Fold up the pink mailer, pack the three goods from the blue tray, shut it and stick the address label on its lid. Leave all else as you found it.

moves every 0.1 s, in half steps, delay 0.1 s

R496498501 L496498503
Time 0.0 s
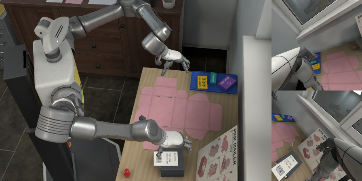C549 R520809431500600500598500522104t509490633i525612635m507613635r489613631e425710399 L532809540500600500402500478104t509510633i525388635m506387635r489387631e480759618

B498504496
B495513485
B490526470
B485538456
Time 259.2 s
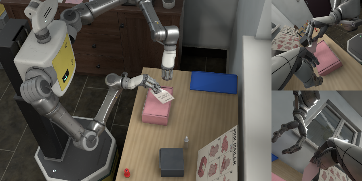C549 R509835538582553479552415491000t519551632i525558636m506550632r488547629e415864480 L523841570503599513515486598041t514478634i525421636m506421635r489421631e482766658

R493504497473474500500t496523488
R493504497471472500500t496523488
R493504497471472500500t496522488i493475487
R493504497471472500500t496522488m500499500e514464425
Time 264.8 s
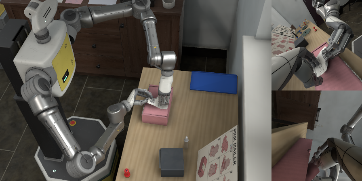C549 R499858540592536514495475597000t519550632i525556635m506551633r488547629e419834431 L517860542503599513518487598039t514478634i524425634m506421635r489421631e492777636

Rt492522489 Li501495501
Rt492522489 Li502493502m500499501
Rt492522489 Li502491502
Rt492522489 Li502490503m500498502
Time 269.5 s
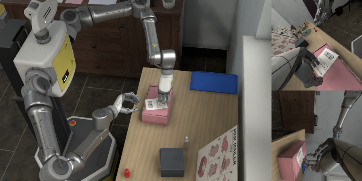C549 R481837513583552518494477597021t515532634i525569635m507569635r488570631e403798405 L517857542503599514518486597041t514478634i525421635m506421636r489421631e491776637

hold
hold
hold
hold
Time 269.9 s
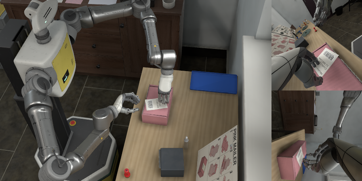C549 R481837513583552518494477597021t515532634i525569635m507569635r488570631e403798405 L517857542503599514518486597041t514478634i525421635m506421636r489421631e491776637

R498502502
hold
R498500502
hold
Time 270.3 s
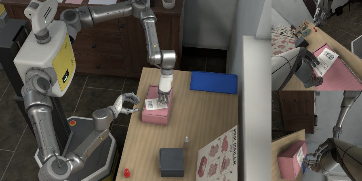C549 R481838513583552517494477597021t515532634i525569635m507569635r488570631e403798405 L517857542503599514518486597041t514478634i525421635m506421636r489421631e491776637

hold
L463496510499500488500
L426494519497500476500
L405490523493500471500
L404492521494500473500
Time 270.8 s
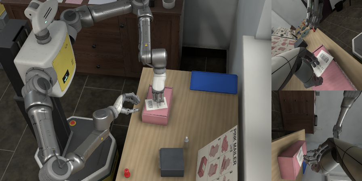C549 R481838513583552518494477597021t515532634i525569635m507569635r488570631e403798405 L506856545516598512516485598041t514478634i525421635m506421636r489421631e488774645

L416502519495500477500
L432510515496500480500
L455520510
L477524505
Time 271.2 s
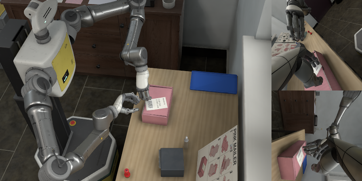C549 R481838513583552517494478597021t515532634i525569635m507569635r488570631e403798405 L492857548529595509514486598041t514478634i525421635m506421636r489421631e485783653

L492518502
hold
hold
L498500502
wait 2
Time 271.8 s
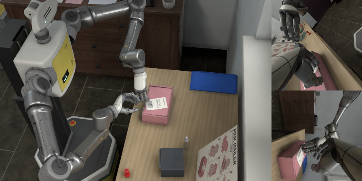C549 R481838513583552517494478597021t515532634i525569635m507569635r488570631e403798405 L491859548529595509514486598041t514478634i525421635m506421636r489421631e484785653

L503500503
L506502507
L508502508
L508502508
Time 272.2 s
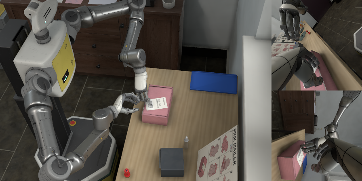C549 R481838513583552517494478597021t515532634i525569635m507569635r488570631e403798405 L493860549529595509514486598041t514478634i525421635m506421636r489421631e484785653

L510500506
L510498506500500498500
L510498508i499500500
L510500508e500488502
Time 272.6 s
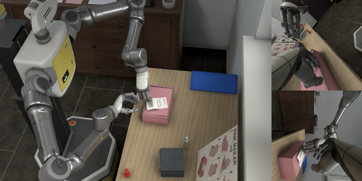C549 R481838513583552517494478597021t515532634i525569635m507569635r488570631e403798405 L495860550530595509514486598041t514478634i525420635m506421636r489421631e484784654

L508500508
L508498506i500501500
L508498506i500502500
L508498506
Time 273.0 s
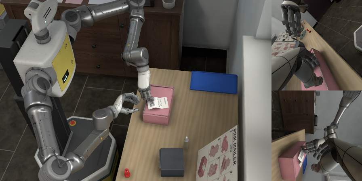C549 R481838513583552517494478597021t515532634i525569635m507569635r488570631e403798405 L497860551530595509514486598041t514478634i525421635m506421636r489421631e484782655

hold
hold
Li500499500
hold
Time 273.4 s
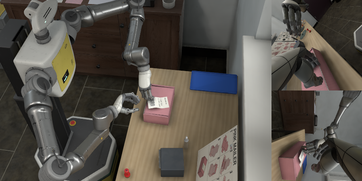C549 R481838513583552517494478597021t515532634i525569635m507569635r488570631e403798405 L498860552530595509514486598040t514478634i525422635m506421636r489420631e483782655

R498500502
R498504511511508502500 L491496504500502500500
R496510519523516503500e487568515 L485490507
R495512522530520504500e479588523 L486476511500502500500
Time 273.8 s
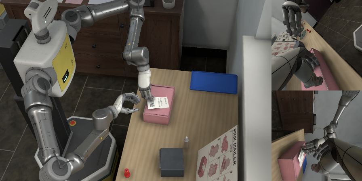C549 R481839515583552517499470595021t515532634i525569635m507569635r488570631e402805406 L496859553530595509515486598041t514478634i525421635m506421636r489421631e483781656

R495512522530522504500e474594528 L498466517500502502500
R497512523530522504500 L530472526503502512500
R497512523530522504500 L565482533505500521500
R499512521530522504500 L586490536506498525500
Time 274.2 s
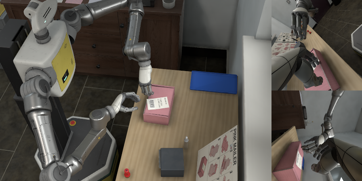C549 R481842519584552515515451586021t515532634i525569635m507569635r488570631e396824413 L502855558523597510517486598041t514478634i525421635m506421636r489421631e482771657

R499512521530522504500 L588494536506498525500
R497512523530522504500 L579500534504500526500
R495512524530522504500 L565506526503500524500
R495512524530522504500e465578563 L538520516503500514500
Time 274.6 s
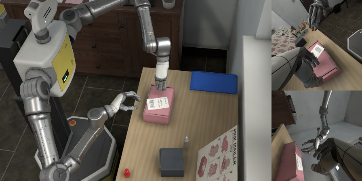C549 R481845523585552513529435570021t515532634i525569635m507569635r488570631e388842424 L518855564505599513519487597041t514478634i525421635m506421636r489421631e485766652

R497512521530522504500 L512530506
R497512521530522504500 L498530502
R495512522530522504500 L496522501
R495512524530520504500 L496512501
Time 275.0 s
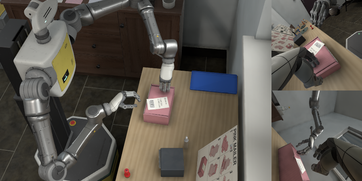C549 R480847528585552511541423549021t515532634i525569635m507569635r488570631e380856439 L520860565503599513519487597040t514478634i525421635m506422635r489421631e486770650

R499514523530520504500
R501516524530522504500e473546580
R502518526528522504500e475542581 Lm501498500
R505520532528520504500e480538584 Lm501497501
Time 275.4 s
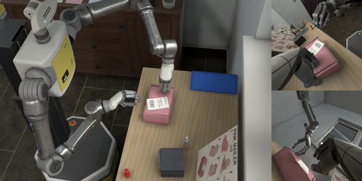C549 R480851532585552509549416525021t515532634i525569635m507569635r488570631e373866455 L520860565503599512519487597039t514478634i525422635m506422635r489421631e486770651

R510526535528520504500e487534587 Li500498501
R521532538521516503500
R528538541513510501500 Lm500497501
R533540540506504501500 Lm500497501
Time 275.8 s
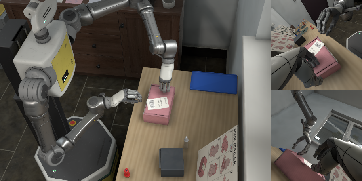C549 R484858540585553507552415506021t515532634i525569635m507569635r488570631e373872471 L520860565503599512519487597040t514478634i525422635m507422635r489421631e486770651

R533536536 Li501498501
R521522522 Li501497501
Lm500496501
hold
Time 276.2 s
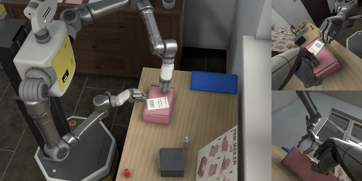C549 R489863545585553507553415505021t515532634i525569635m507569635r488570631e377873476 L520860565503599512519487597040t514478634i525422636m507421635r489421631e486770651

hold
Li500497500
R500500498
R504500499
R514498499
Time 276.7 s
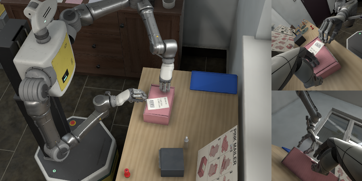C549 R489863545585553508553415505021t515532634i525569635m507569635r488570631e377873475 L520860565503599512519487597041t514478634i525421635m506421635r489421631e486770651

R522498499
R525498501 Li500497501
R521496501 Lm500497502
R512492499 Li500496501
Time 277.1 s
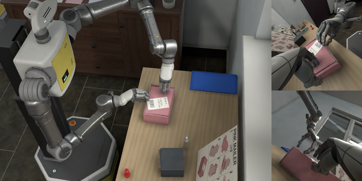C549 R494863545585553508553415505021t515532634i525569635m507569635r488570631e380873476 L520860565503599512519487597041t514478634i525421635m506421635r489421631e486770651

R504490499
R502488500
R502488500
R504488499t500502500
